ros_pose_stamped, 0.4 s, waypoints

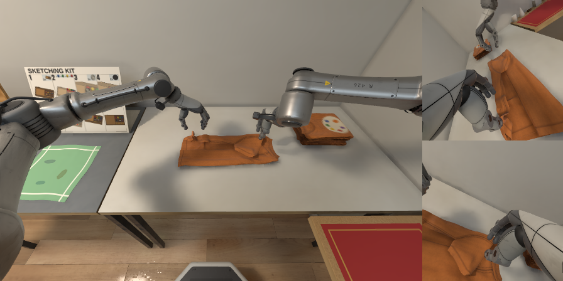R 601 -196 117, 7 10 -99, 98 -18 5, 22, tips 15 32 134, 25 70 135, 7 70 135, -11 70 132. L 653 71 104, 0 0 -100, -17 99 0, 55, tips 13 -15 134, 25 -86 135, 6 -87 135, -11 -87 131. Base. Head 0 46. Camera 136 0 559, 69 0 -72, 0 -100 0
right_pose: {position: {x: 0.6006, y: -0.1963, z: 0.1168}, orientation: {x: -0.764, y: -0.642, z: -0.057, w: 0.015}}
right_gripper: {position: 0.0220}
right_thumb: {thumb_x: 0.0154, thumb_y: 0.0315, thumb_z: 0.1340}
right_index: {index_x: 0.0253, index_y: 0.0697, index_z: 0.1352}
right_middle: {middle_x: 0.0067, middle_y: 0.0698, middle_z: 0.1353}
right_ring: {ring_x: -0.0111, ring_y: 0.0698, ring_z: 0.1318}
left_pose: {position: {x: 0.6531, y: 0.0714, z: 0.1040}, orientation: {x: -0.086, y: 0.996, z: 0.002, w: 0.000}}
left_gripper: {position: 0.0548}
left_thumb: {thumb_x: 0.0128, thumb_y: -0.0155, thumb_z: 0.1339}
left_index: {index_x: 0.0246, index_y: -0.0861, index_z: 0.1352}
left_middle: {middle_x: 0.0063, middle_y: -0.0869, middle_z: 0.1355}
left_ring: {ring_x: -0.0112, ring_y: -0.0869, ring_z: 0.1315}
base: {forward: 0.0000, left: 0.0000, turn_left: 0.000}
head: {pan: 0.001, tilt: 0.805}

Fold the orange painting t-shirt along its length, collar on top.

right_pose: {position: {x: 0.6086, y: -0.1983, z: 0.1128}, orientation: {x: -0.764, y: -0.642, z: -0.062, w: 0.010}}
right_gripper: {position: 0.0227}
right_thumb: {thumb_x: 0.0150, thumb_y: 0.0309, thumb_z: 0.1342}
right_index: {index_x: 0.0253, index_y: 0.0695, index_z: 0.1352}
right_middle: {middle_x: 0.0065, middle_y: 0.0694, middle_z: 0.1361}
right_ring: {ring_x: -0.0111, ring_y: 0.0691, ring_z: 0.1317}
left_pose: {position: {x: 0.6571, y: 0.0734, z: 0.1020}, orientation: {x: -0.079, y: 0.997, z: 0.002, w: -0.002}}
left_gripper: {position: 0.0431}
left_thumb: {thumb_x: 0.0138, thumb_y: -0.0235, thumb_z: 0.1339}
left_index: {index_x: 0.0246, index_y: -0.0801, index_z: 0.1352}
left_middle: {middle_x: 0.0063, middle_y: -0.0799, middle_z: 0.1355}
left_ring: {ring_x: -0.0112, ring_y: -0.0799, ring_z: 0.1315}
base: {forward: 0.0001, left: 0.0000, turn_left: 0.000}
